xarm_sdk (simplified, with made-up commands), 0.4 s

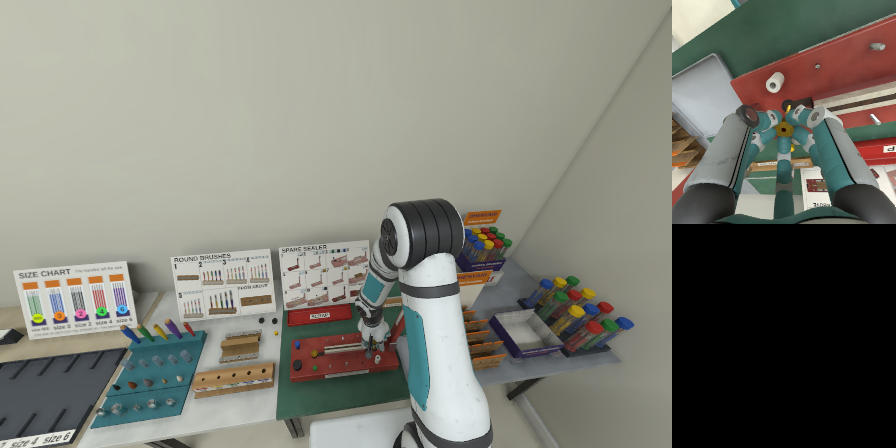R 423 -16 110, 0 -18 -98, 96 26 -5, 19, tips 0 -18 147, 16 -6 147, 10 14 147, -10 14 147, -16 -6 147. Base. Camera 29 177 956, 80 -9 -60, -11 -99 0
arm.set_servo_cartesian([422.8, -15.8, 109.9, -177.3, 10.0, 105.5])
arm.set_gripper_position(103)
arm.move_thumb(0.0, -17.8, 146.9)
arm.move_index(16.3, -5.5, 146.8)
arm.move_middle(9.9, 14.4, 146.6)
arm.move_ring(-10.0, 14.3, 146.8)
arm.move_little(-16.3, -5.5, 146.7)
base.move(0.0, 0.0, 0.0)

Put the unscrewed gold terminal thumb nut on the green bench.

arm.set_servo_cartesian([422.9, -15.8, 115.3, -177.2, 10.0, 105.5])
arm.set_gripper_position(23)
arm.move_thumb(0.0, -8.1, 142.0)
arm.move_index(3.6, -1.4, 139.9)
arm.move_middle(3.1, 3.8, 140.0)
arm.move_ring(-2.5, 2.7, 139.2)
arm.move_little(-3.0, -1.5, 139.9)
base.move(-0.1, 0.2, 0.0)
